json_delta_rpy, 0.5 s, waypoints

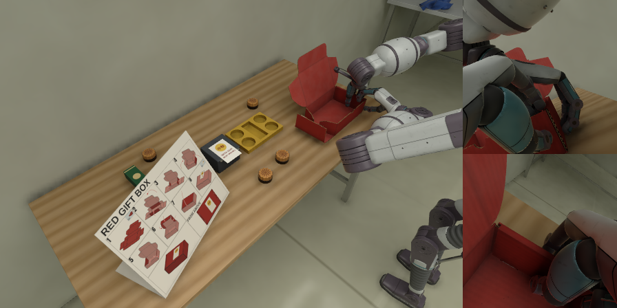R 663 -114 802, 7 10 -99, 5 -99 -10, 6, tips 23 46 151, 30 72 153, 6 73 153. L 587 -100 846, 72 -13 -68, -69 1 -73, 33, tips 21 -33 153, 29 -89 155, 6 -83 154. Base. Camera 189 1099 1697, 52 -46 -72, -69 -72 -4

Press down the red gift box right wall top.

{"right": {"position": {"x": 0.4, "y": 0.2, "z": -1.7}, "rotation": {"roll": 0.1, "pitch": 0.2, "yaw": 0.1}, "grip": 0.00, "thumb": {"thumb_x": -0.3, "thumb_y": 5.4, "thumb_z": -1.7}, "index": {"index_x": -0.3, "index_y": -5.2, "index_z": -1.7}, "middle": {"middle_x": 0.0, "middle_y": -0.3, "middle_z": -0.8}}, "left": {"position": {"x": 3.1, "y": 0.3, "z": -24.1}, "rotation": {"roll": 0.6, "pitch": 0.9, "yaw": 0.1}, "grip": 0.18, "thumb": {"thumb_x": 0.1, "thumb_y": 0.2, "thumb_z": 0.0}, "index": {"index_x": 0.1, "index_y": 12.8, "index_z": -2.5}, "middle": {"middle_x": 0.0, "middle_y": 0.1, "middle_z": 0.0}}, "base": {"forward": 0.1, "left": 0.0, "turn_left": 0.0}}
